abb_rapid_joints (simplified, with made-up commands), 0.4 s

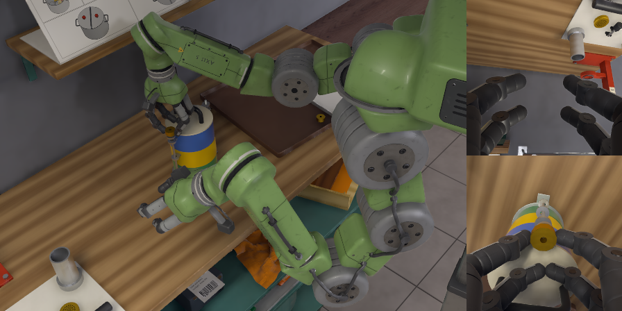R joints -26 59 0 56 109 155 125, 625 49 191, 2 -7 -100, 97 23 1, 20, tips 19 -18 146, 18 18 147, -18 8 143, -18 -7 142. L joints 39 -15 32 140 151 147 16, 420 322 276, 75 1 -67, -2 100 0, 35, tips 18 26 147, 18 -26 146, -18 -26 146, -18 26 146. Torso joints 742. Base. Camera -103 784 997, 45 -59 -67, -83 -56 -6
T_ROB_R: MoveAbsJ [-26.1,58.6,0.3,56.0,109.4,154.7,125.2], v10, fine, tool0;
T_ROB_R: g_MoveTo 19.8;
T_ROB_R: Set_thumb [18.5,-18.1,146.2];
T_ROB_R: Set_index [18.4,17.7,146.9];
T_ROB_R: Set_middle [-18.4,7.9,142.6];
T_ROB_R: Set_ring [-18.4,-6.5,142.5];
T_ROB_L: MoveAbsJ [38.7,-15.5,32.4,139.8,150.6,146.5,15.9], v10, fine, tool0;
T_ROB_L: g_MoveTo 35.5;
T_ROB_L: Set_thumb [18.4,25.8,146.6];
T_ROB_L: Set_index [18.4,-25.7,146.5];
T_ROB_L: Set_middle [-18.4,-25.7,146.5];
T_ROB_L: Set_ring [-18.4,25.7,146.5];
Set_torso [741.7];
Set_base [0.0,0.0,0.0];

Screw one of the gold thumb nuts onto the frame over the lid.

T_ROB_R: MoveAbsJ [-26.1,60.4,-2.2,56.6,103.2,163.5,159.2], v40, fine, tool0;
T_ROB_R: g_MoveTo 5.2;
T_ROB_R: Set_thumb [18.8,-8.6,142.8];
T_ROB_R: Set_index [18.4,6.4,142.9];
T_ROB_R: Set_middle [-18.4,6.4,141.8];
T_ROB_R: Set_ring [-18.4,-5.0,142.2];
T_ROB_L: MoveAbsJ [38.7,-15.4,32.3,139.7,150.7,146.4,16.0], v10, fine, tool0;
T_ROB_L: g_MoveTo 36.0;
T_ROB_L: Set_thumb [18.4,26.4,146.9];
T_ROB_L: Set_index [18.4,-25.8,147.0];
T_ROB_L: Set_middle [-18.4,-25.8,147.0];
T_ROB_L: Set_ring [-18.4,25.8,147.0];
Set_base [0.1,0.1,0.0];
